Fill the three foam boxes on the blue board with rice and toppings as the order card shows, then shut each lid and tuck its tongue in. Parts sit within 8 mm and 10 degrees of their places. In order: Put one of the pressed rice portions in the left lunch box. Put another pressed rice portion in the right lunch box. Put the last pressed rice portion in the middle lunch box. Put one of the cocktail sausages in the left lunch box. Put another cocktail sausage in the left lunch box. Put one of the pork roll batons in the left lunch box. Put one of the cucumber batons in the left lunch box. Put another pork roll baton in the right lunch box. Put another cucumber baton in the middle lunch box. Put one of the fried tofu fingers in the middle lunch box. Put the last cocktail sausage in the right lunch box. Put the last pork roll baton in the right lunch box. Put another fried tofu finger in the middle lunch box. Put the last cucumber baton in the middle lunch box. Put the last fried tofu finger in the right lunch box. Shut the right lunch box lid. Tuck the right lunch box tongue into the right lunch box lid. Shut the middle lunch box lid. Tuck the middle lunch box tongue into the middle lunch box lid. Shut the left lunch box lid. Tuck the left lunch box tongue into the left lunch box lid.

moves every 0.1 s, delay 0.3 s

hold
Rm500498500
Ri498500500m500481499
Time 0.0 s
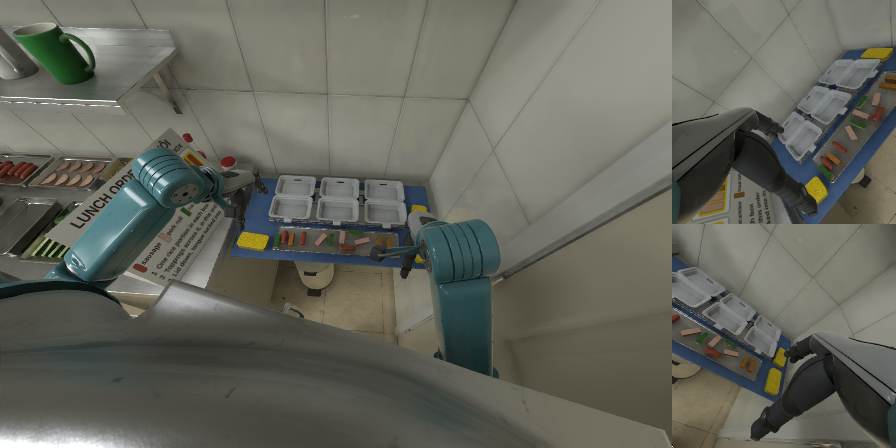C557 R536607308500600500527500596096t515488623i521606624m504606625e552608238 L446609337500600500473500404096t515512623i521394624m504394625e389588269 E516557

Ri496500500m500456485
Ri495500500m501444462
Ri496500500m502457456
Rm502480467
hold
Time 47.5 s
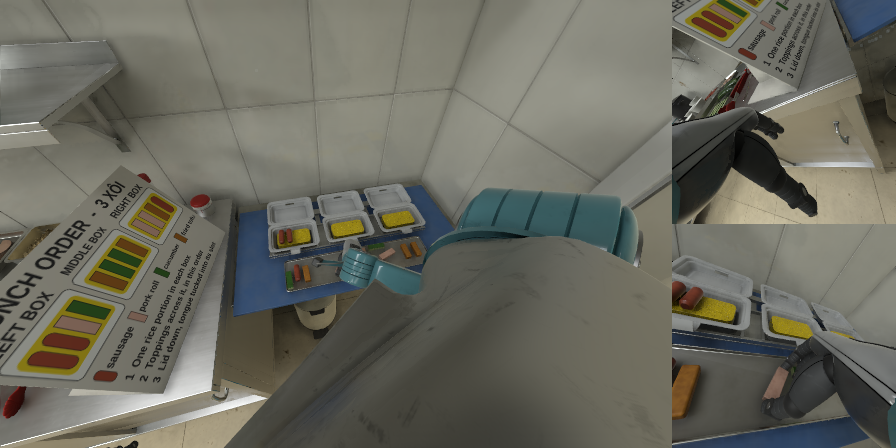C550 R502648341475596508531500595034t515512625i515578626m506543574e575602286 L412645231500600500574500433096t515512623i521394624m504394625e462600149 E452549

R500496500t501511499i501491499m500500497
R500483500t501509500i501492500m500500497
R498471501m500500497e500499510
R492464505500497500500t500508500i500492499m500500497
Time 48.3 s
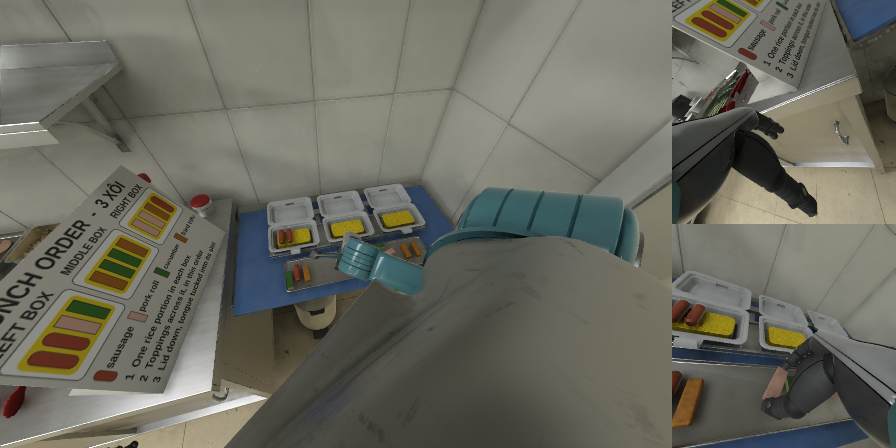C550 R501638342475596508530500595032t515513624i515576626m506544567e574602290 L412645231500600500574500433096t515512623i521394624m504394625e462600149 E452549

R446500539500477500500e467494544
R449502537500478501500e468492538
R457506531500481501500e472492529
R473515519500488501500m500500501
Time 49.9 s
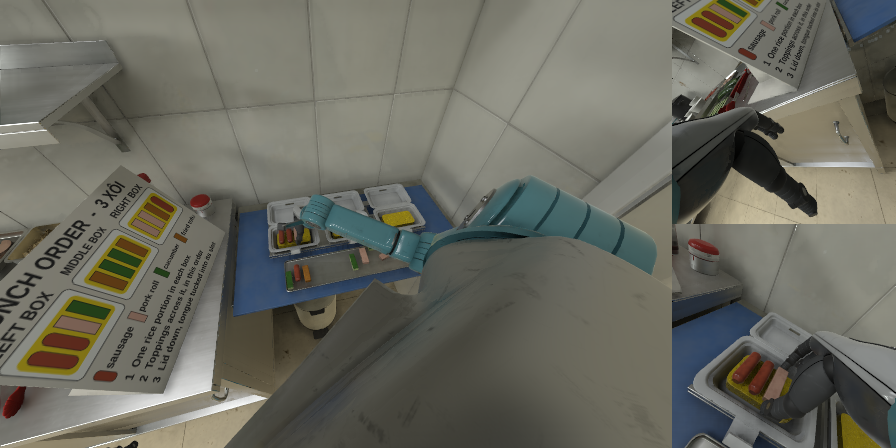C550 R466642367475597494478500598037t515510625i515579625m506545563e551601317 L412645231500600500574500433096t515512623i521394624m504394625e462600149 E452549

R500493500m500500505
R500481499i500502500
R499474489t500497500i500504500m500500502
R499477471
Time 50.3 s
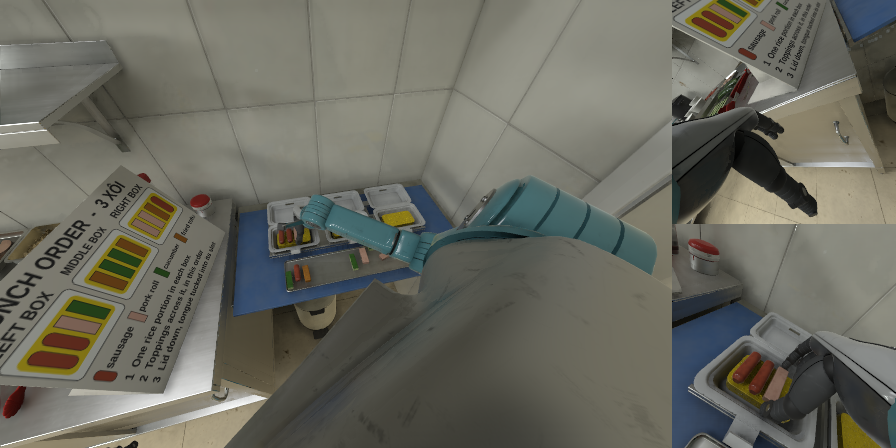C550 R466642367475597494478500598039t515509624i515583626m506544570e551601317 L412645231500600500574500433096t515512623i521394624m504394625e462600149 E452549

R499486453500499499500
R498496440t500499500
R498504435500499500500e505512472
R498507436500499500500e504512471
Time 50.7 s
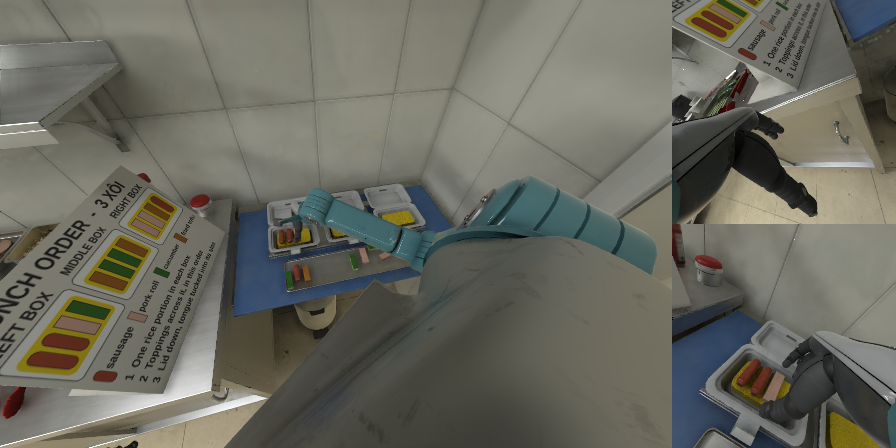C550 R466634362474596494478500598043t515507625i515587626m506544574e552601316 L412645231500600500574500433096t515512623i521394624m504394625e462600149 E452549

R498512451e503509475
R499519472
R499519489
R500511497
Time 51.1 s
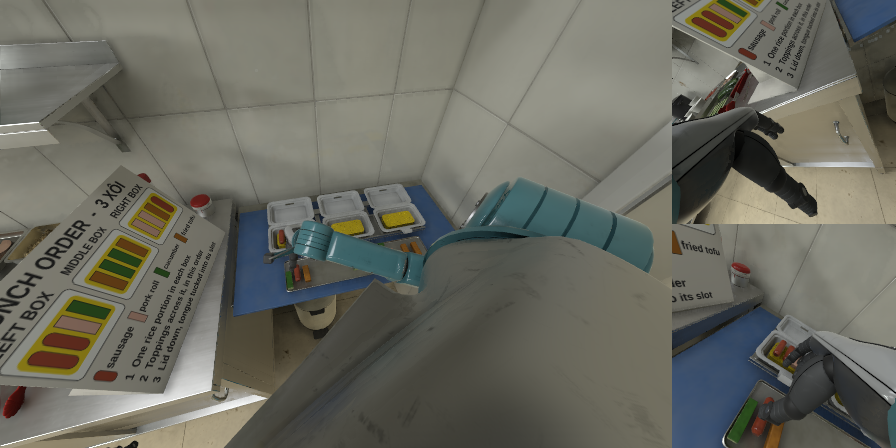C550 R465634336475597495477499597045t515506625i515587626m506544574e554605305 L412645231500600500574500433096t515512623i521394624m504394625e462600149 E452549

R500503500
hold
hold
hold
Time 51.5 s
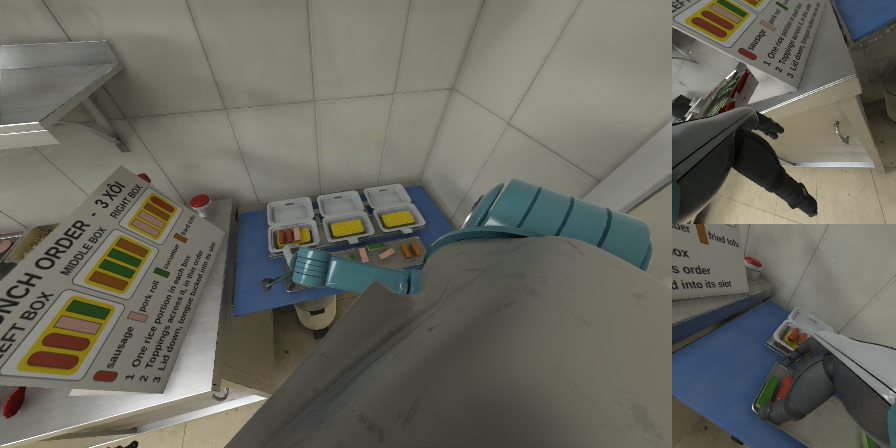C550 R465640329475597494476500597045t515506625i515587626m506544574e555607300 L412645231500600500574500433096t515512623i521394624m504394625e462600149 E452549

R499505500500499500500
R497510499
R498513499
R499514500
R500511500
R500507498
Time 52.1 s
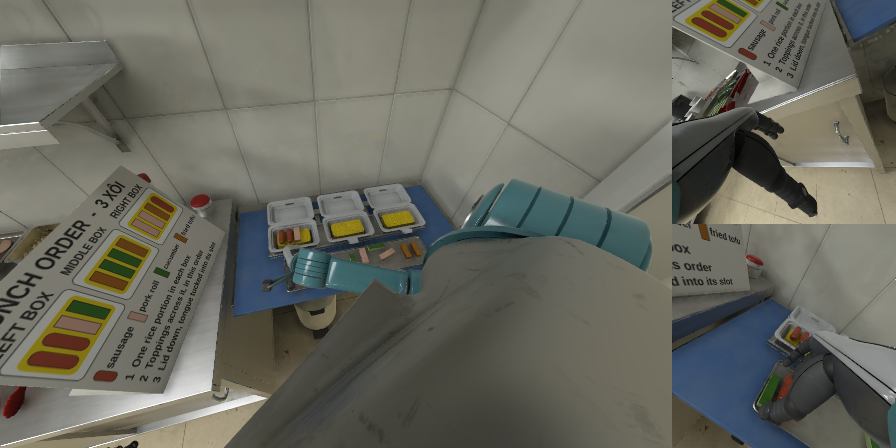C550 R464642329475597494475500597045t515506625i515587626m506544574e555607300 L412645231500600500574500433096t515512623i521394624m504394625e462600149 E452549

R501503496
R502502494t500501500i500498500
R501503495t500503500i500496500
R501504496
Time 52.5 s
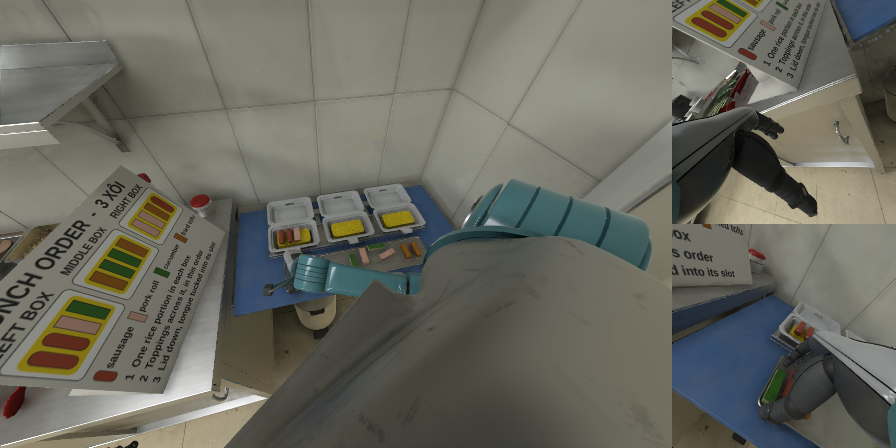C550 R464646328475597494475500597045t515506625i515587626m506544574e555607299 L412645231500600500574500433096t515512623i521394624m504394625e462600149 E452549

Rt500503500i500496500
R500502499t500503500i500496500
Rt500503500i500501500
Rt500503500i500501500
